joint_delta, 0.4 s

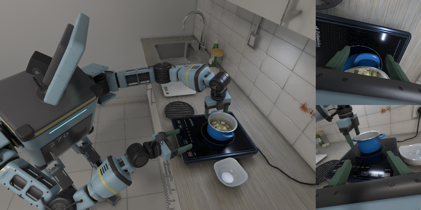R joints 85 -5 -60 82 -142 29 11, 567 250 138, 44 89 -11, 90 -45 1, 83. L joints 124 50 -85 57 -100 99 139, 614 509 110, 6 14 -99, 72 68 14, 83. Torso joints 403. Camera 778 -220 753, -45 62 -64, 81 59 0

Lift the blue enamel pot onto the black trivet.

L500501500501500500500460
